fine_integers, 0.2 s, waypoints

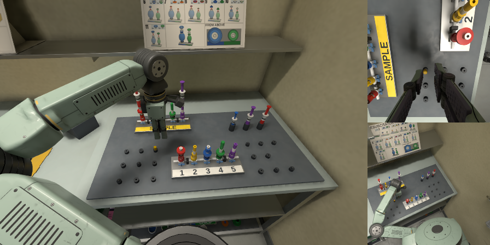R 624 101 136, 0 0 -100, -99 -11 0, 21. Base. Camera 239 3 535, 74 3 -67, 4 -100 0
62439,10055,13649,23371,-20965,46,2138,0,0,0

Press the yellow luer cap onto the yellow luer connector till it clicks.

63191,13637,6889,23387,-21050,12,2137,-42,-16,-1
